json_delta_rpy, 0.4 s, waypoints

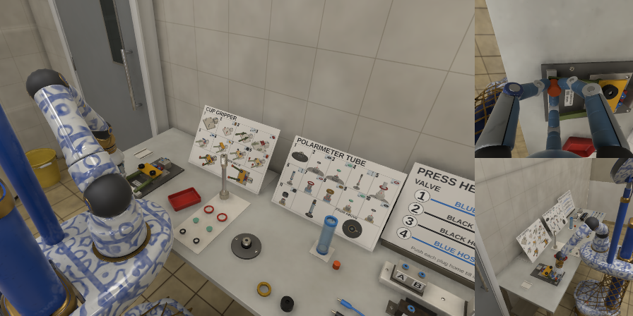R 295 417 858, 12 8 -99, 86 -50 6, 15, tips 0 -15 145, 13 8 146, -14 8 146. Base. Camera -167 -576 1631, 66 49 -57, 61 -79 2

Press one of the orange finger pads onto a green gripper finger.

{"arm": {"position": {"x": -0.2, "y": -0.2, "z": -3.0}, "grip": 0.00, "thumb": {"thumb_x": 0.0, "thumb_y": 18.4, "thumb_z": -11.0}, "index": {"index_x": -26.7, "index_y": -13.5, "index_z": -19.0}, "middle": {"middle_x": 26.4, "middle_y": -15.8, "middle_z": -19.1}}, "base": {"forward": 0.0, "left": -0.2, "turn_left": 0.0}}
